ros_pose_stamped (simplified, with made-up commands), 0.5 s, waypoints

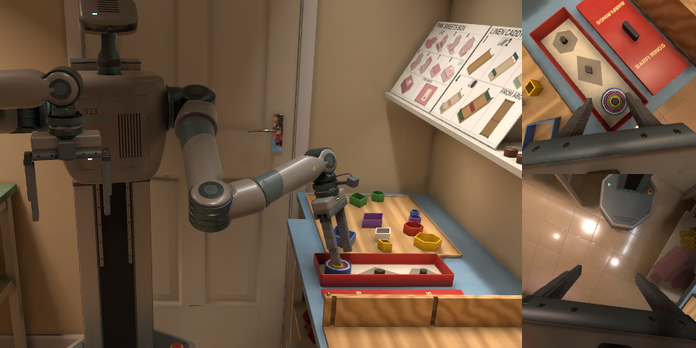R 510 -116 274, 0 0 -100, 0 100 0, 128. L 438 561 63, 24 21 -95, 68 -73 1, 78. Base. Camera 1619 -95 694, -90 32 -30, 32 95 4
right_pose: {position: {x: 0.5096, y: -0.1160, z: 0.2741}, orientation: {x: 0.000, y: -1.000, z: -0.001, w: 0.001}}
right_gripper: {position: 0.1280}
left_pose: {position: {x: 0.4380, y: 0.5613, z: 0.0626}, orientation: {x: -0.919, y: -0.361, z: -0.152, w: 0.055}}
left_gripper: {position: 0.0778}
base: {forward: 0.0000, left: 0.0000, turn_left: 0.000}

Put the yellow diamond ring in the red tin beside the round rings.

right_pose: {position: {x: 0.5096, y: -0.1143, z: 0.2742}, orientation: {x: 0.000, y: -1.000, z: 0.000, w: 0.001}}
left_pose: {position: {x: 0.3485, y: 0.7515, z: 0.0585}, orientation: {x: -0.824, y: -0.566, z: -0.005, w: 0.003}}
left_gripper: {position: 0.0418}
